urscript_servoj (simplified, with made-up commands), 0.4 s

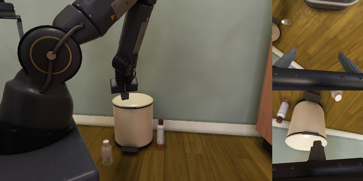R joints 96 28 43 130 -6 -19 -49, 335 -487 359, 61 -24 -76, 31 95 -5, 0. L joints -44 39 -4 68 -12 86 43, 441 -64 622, 0 0 -100, 0 100 0, 110. Torso joints 22. Camera -346 -179 588, 85 -47 -26, -49 -87 -2
right: servoj([1.6743, 0.4910, 0.7472, 2.2741, -0.1006, -0.3392, -0.8526])
right: rq_move(255)
left: servoj([-0.7736, 0.6893, -0.0715, 1.1944, -0.2179, 1.4939, 0.7567])
left: rq_move(0)
set_torso([0.022])

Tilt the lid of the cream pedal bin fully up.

right: servoj([1.7847, 1.0196, 0.7162, 2.1656, -0.4311, -0.7226, -0.9166])
right: rq_move(254)
left: servoj([-0.7729, 0.6888, -0.0717, 1.1954, -0.2179, 1.4933, 0.7562])
